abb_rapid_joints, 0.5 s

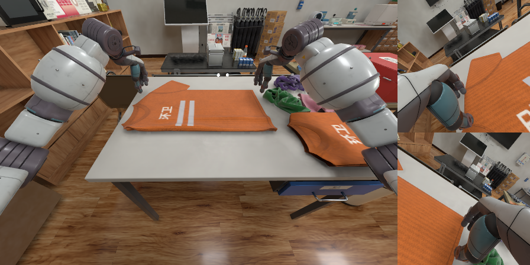R joints 98 43 -39 91 -132 86 -151, 903 -312 902, 1 1 -100, 100 0 1, 53, tips 21 21 153, 30 95 155, 6 94 155. L joints 97 40 -37 92 45 -89 29, 901 286 902, 0 0 -100, -100 1 0, 53, tips 21 -21 154, 30 -95 154, 6 -94 155. Torso joints 269. Base. Head 0 46. Camera 262 0 1218, 70 0 -72, 0 -100 0
T_ROB_R: MoveAbsJ [97.8,42.8,-38.9,91.1,-132.2,86.1,-151.5], vmax, fine, tool0;
T_ROB_R: g_MoveTo 52.7;
T_ROB_R: Set_thumb [21.4,21.3,153.5];
T_ROB_R: Set_index [29.5,94.6,154.9];
T_ROB_R: Set_middle [5.7,94.2,154.6];
T_ROB_L: MoveAbsJ [96.9,39.6,-37.0,91.8,45.1,-88.9,28.6], vmax, fine, tool0;
T_ROB_L: g_MoveTo 52.8;
T_ROB_L: Set_thumb [21.5,-21.2,153.7];
T_ROB_L: Set_index [29.7,-94.7,154.2];
T_ROB_L: Set_middle [5.6,-94.1,154.8];
Set_torso [268.6];
Set_base [0.0,0.0,0.0];
Set_head [0.0,45.9];

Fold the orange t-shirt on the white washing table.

T_ROB_R: MoveAbsJ [98.8,41.2,-40.0,87.2,-133.0,84.5,-152.9], vmax, fine, tool0;
T_ROB_R: g_MoveTo 52.9;
T_ROB_R: Set_thumb [21.2,21.2,153.5];
T_ROB_R: Set_index [29.6,94.6,154.1];
T_ROB_R: Set_middle [5.6,94.9,154.4];
T_ROB_L: MoveAbsJ [97.5,38.0,-37.6,88.0,44.3,-87.2,26.9], vmax, fine, tool0;
T_ROB_L: g_MoveTo 53.3;
T_ROB_L: Set_thumb [21.3,-20.6,153.9];
T_ROB_L: Set_index [29.7,-95.1,154.3];
T_ROB_L: Set_middle [5.6,-94.3,154.9];
Set_base [-0.1,0.1,0.0];
